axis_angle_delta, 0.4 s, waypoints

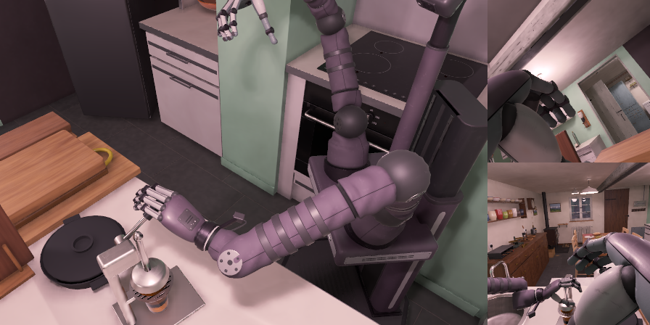R 426 -32 561, -14 76 -64, 80 46 38, 114, tips 15 -24 137, 21 109 141, 4 109 141, -13 110 136, -28 111 118. L 684 245 272, 72 -52 -46, -41 23 -89, 61, tips 15 -4 140, 21 -80 141, 3 -80 141, -12 -80 136, -27 -83 121. Camera 525 845 953, -6 -74 -68, -100 8 1

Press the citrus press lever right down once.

right position: 0.1 0.0 0.0
left position: 0.3 0.1 -3.1; rotation: 0.37 -0.93 0.00 8.5; gripper: 4.6; thumb: 0.0 0.0 0.0; index: -0.2 0.6 -0.1; middle: 0.2 0.5 0.0; ring: 0.0 0.0 0.0; little: 0.0 0.0 0.0
